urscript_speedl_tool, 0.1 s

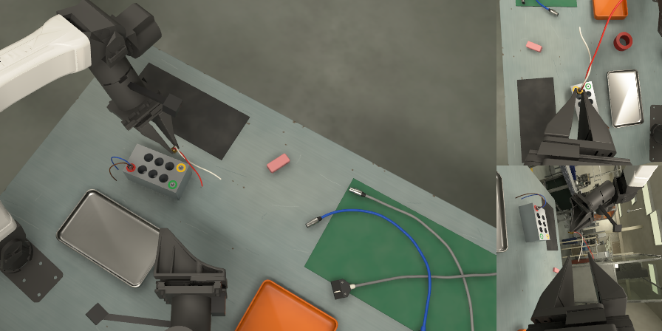R -127 780 172, 0 10 100, 0 -100 10, 30. L -132 816 341, 37 85 -38, -72 0 -69, 10. Camera 962, 0 94 35, 100 0 0

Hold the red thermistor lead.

speedl(in_tool([-0.086, 0.113, 0.137, 0.59, -0.30, 0.00]), a=5) # right
rq_move(153) # right
speedl(in_tool([0.000, 0.000, 0.000, 0.00, 0.00, 0.00]), a=5) # left
rq_move(232) # left
